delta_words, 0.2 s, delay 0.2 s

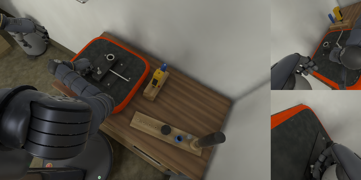R -214 834 501, 37 93 -6, 52 -15 84, 0, tips 17 39 106, 20 51 108, 7 43 68, -10 41 61, -21 40 55. L -403 602 505, 10 99 4, -92 10 -37, 61, tips 15 -9 125, 21 -85 126, 4 -85 125, -12 -86 122, -27 -88 109. Base. Camera 902, 5 90 43, 100 -6 0

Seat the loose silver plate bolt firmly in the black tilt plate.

R left 15 down 1 away 4 tipaway 3 cw 7 tipleft 4t500503499i500497498m500501499r500500499l500500499 L right 0t500500500i500499500m500500500r500500500l500500500 B500500500
